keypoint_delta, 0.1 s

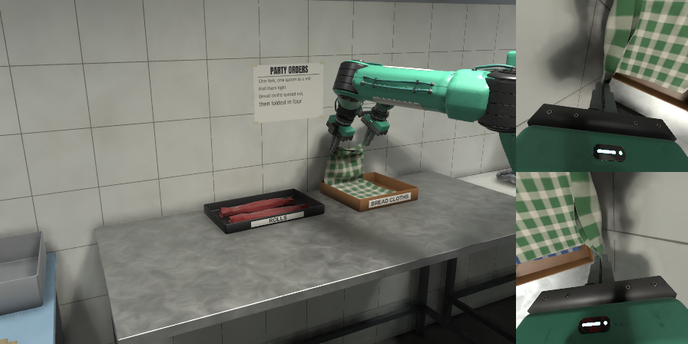R 435 374 1749, -23 89 39, -45 -45 77, 2. L 282 374 1662, -22 89 40, 44 46 -77, 3. Base. Camera 567, -1 27 96, 100 3 0

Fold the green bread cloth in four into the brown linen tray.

R510515480503501497498498504 L510514480503503496499499503 B500500500
